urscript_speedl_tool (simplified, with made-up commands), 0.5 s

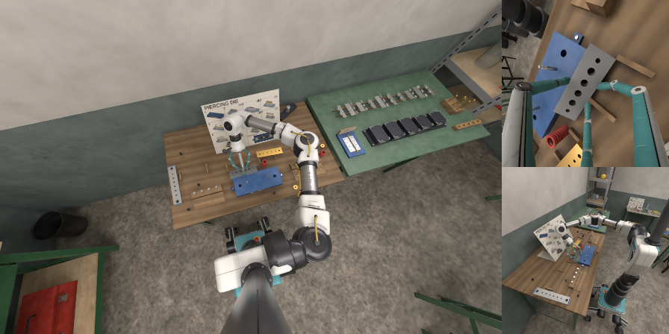R -50 917 350, 14 85 -51, -23 53 82, 54, tips 0 -40 199, 21 20 197, -24 21 198. Base. Camera 938, 0 93 37, 100 0 0

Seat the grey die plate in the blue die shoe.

speedl(in_tool([-0.008, -0.044, -0.055, 0.00, 0.00, 0.00]), a=5)
rq_move(197)
set_thumb([0.000, 0.000, 0.000])
set_index([0.016, -0.008, 0.002])
set_middle([-0.015, -0.007, 0.002])
set_base([0.000, 0.000, 0.000])
